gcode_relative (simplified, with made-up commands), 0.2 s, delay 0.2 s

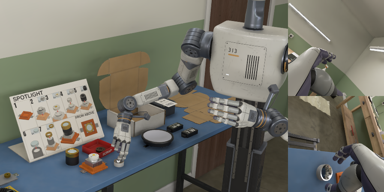R 249 -466 52, 16 -22 -96, 80 60 0, 58, tips 15 11 124, 24 83 125, 6 83 125, -10 40 66, -21 39 59. L 596 42 523, 22 -97 10, -89 -24 -39, 96, tips 15 12 123, 21 -106 124, 4 -106 125, -13 -107 122, -28 -104 102. Base. Camera 1896 445 1043, -84 -41 -35, -45 89 4

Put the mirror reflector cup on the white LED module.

T1 G91 G1 X0.4 Y-0.2 Z-12.5
